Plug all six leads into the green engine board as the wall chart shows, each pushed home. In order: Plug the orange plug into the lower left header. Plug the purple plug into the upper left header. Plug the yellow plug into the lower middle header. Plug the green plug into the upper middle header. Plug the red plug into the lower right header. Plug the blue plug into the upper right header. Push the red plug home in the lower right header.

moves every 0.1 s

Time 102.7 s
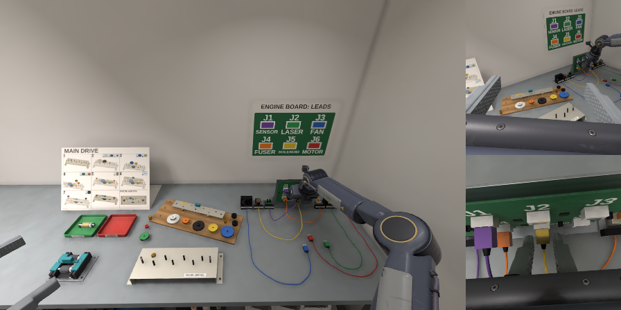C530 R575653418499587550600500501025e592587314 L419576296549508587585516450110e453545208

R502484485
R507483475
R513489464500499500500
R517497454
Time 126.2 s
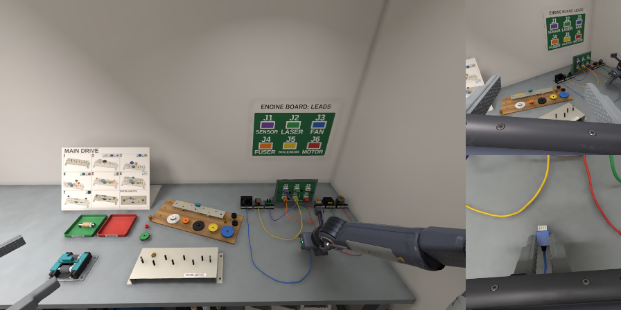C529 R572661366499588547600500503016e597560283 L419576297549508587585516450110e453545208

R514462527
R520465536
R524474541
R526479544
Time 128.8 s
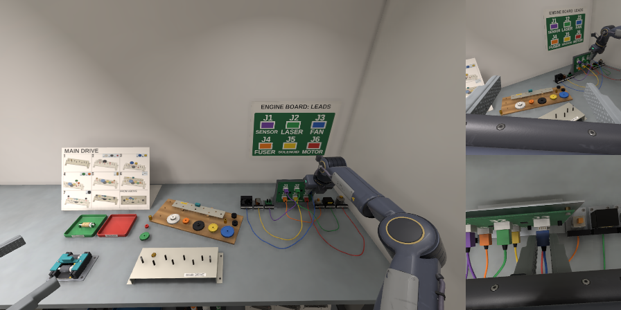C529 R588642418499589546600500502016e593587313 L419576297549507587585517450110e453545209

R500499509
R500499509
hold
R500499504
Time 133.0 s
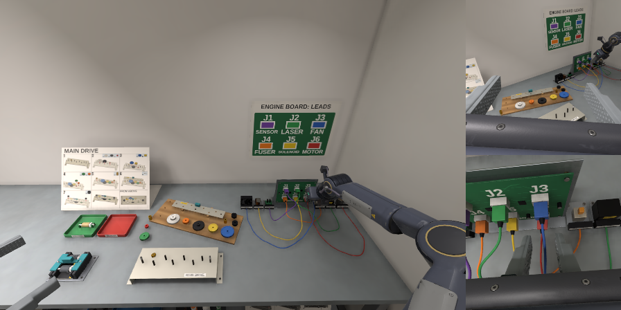C529 R588647412498580560600501502030e602581302 L419576296549508587585516450110e453545208

R499513510
R500506505
R500502502
hold
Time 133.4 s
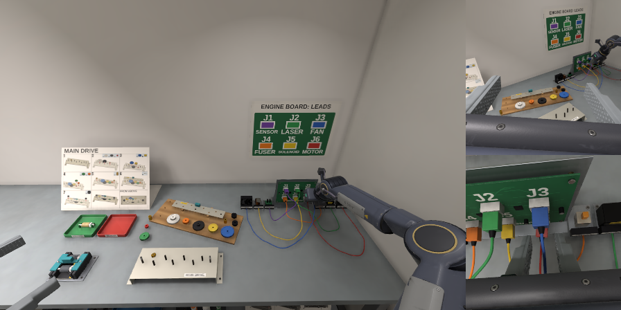C529 R588651415499580560600500502030e601584305 L419576296549508587585516450110e453545208

hold
R500501501
R500504503
R499507505499500499500
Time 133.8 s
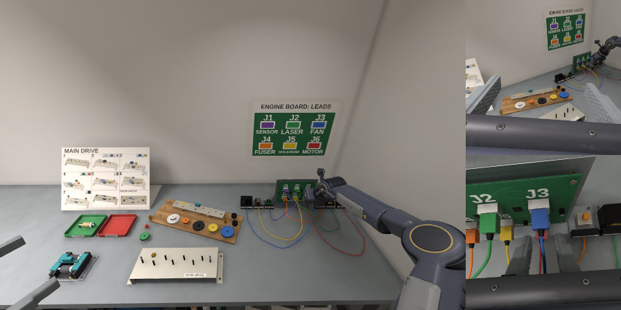C529 R588652416499580560600500502030e601585306 L419576296549508587585516450110e453545208

R499508506498500499500
R499507506
R500505504499500500500
R500502501
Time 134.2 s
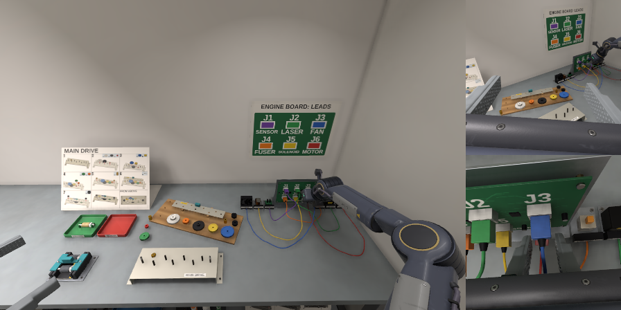C530 R588656419499582558600500502030e599589309 L419576296549508587585516450110e453545208

hold
hold
R500499500500500500470
hold
hold
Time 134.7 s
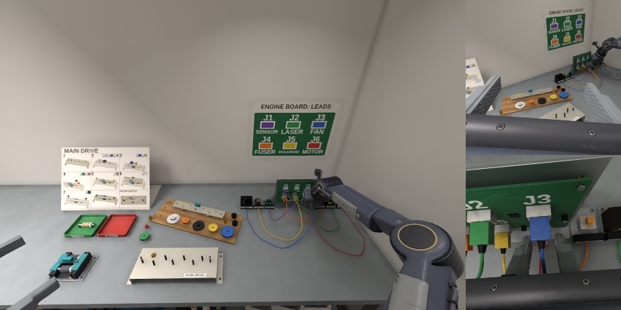C530 R588656419499582558600500502030e599589310 L419576296549508587585516450110e453545208

hold
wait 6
R498498499
hold
hold
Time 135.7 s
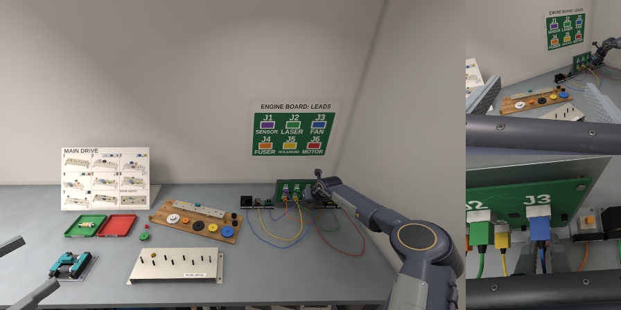C530 R588656419499582558600500501016e599589310 L419576296549508587585516450110e453545208

R499498500497500500500
R498497500493499500500
R498497501493499500500
R498498503496500501500
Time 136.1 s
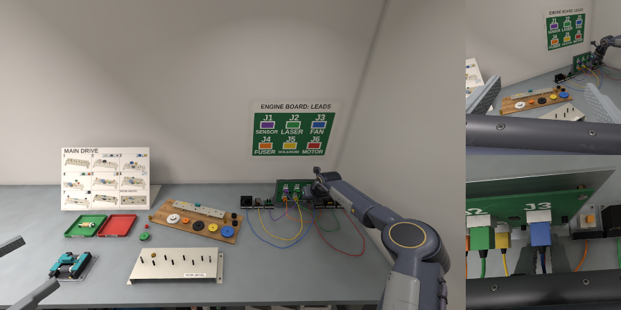C529 R588655419499587550600500502016e597591312 L419576296549508587585517450110e453545208

R498498506
R498498507
R498499507
R498499507502500500500
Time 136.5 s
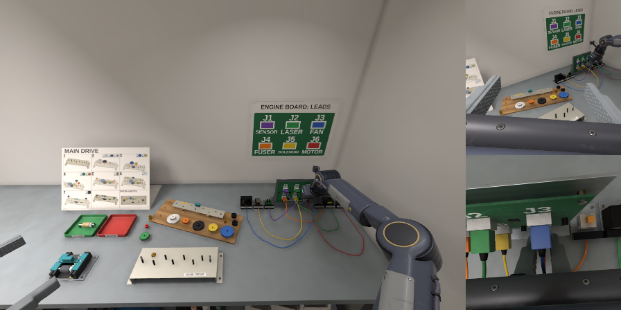C529 R588655420499588548600500502016e595593315 L419576297549507587585517450110e453545209

R498499505
R498499502
R498499499
R498499497
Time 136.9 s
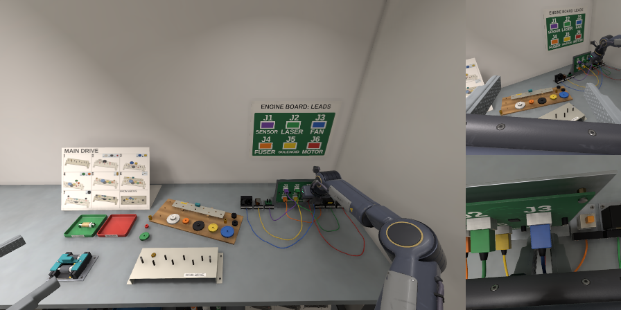C530 R588655419500587550600500501016e596592313 L419576296549508587585516450110e453545208

hold
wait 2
R498498498500499500510
R498498497500499500509
hold
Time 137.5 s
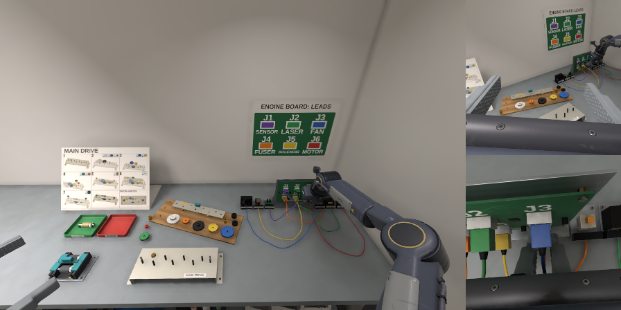C530 R588655419500586550600499502018e597591312 L419576296549508587585516450110e453545208

hold
R500499499
hold
R500496498
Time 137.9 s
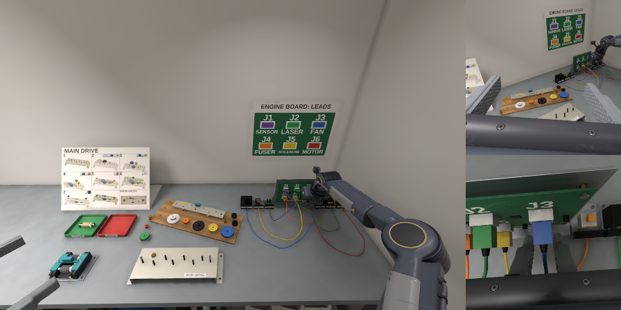C530 R588655418499587550600500502025e597591312 L419576296549508587585516450110e453545208

R500489494
R500479488
R500471482
R500465478
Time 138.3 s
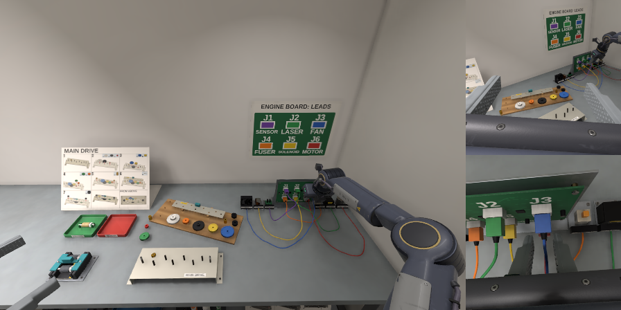C530 R588648414499586550600500502025e598585308 L419576296549508587585516450110e453545208

R498464476501500501500
R495462473506500501500
R493461468512500500500
R490461465516500500500
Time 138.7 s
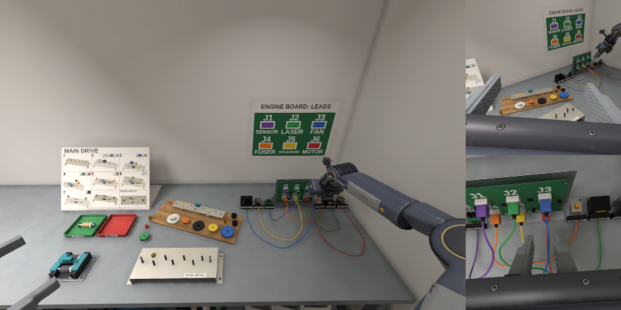C530 R586632403499582558600500502025e601571294 L419576296549508587585516450110e453545208

R489462464516500501500
R490470470513500501500
R492478479510500500500
R495488488506500500500
